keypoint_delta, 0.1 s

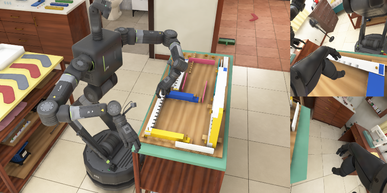R -93 1031 888, 1 100 0, 63 0 -77, 50, tips 15 14 124, 24 79 126, 6 80 126, -10 40 66, -21 39 59. L 89 1059 1333, 0 100 -1, 89 0 46, 47, tips 15 -16 125, 24 -78 126, 7 -78 126, -10 -40 66, -21 -39 60. Base. Camera 1171, -2 63 78, 100 3 0

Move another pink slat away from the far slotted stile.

R500500500503499497498499504t500500500i500500500m500500500r500500500l500500500 L512498518499500511504500486t500501500i500500500m500500500r500500500l500500500 B500500500
